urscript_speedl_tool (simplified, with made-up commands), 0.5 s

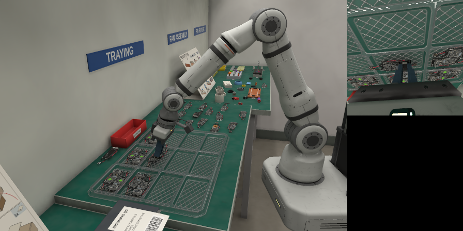R -74 485 899, -27 96 10, -33 0 -94, 12. Base. Camera 1410, -1 35 94, 100 3 0

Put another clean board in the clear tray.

speedl(in_tool([0.014, 0.035, -0.002, 0.00, 0.00, -0.01]), a=5)
rq_move(235)
set_base([0.000, 0.000, 0.000])
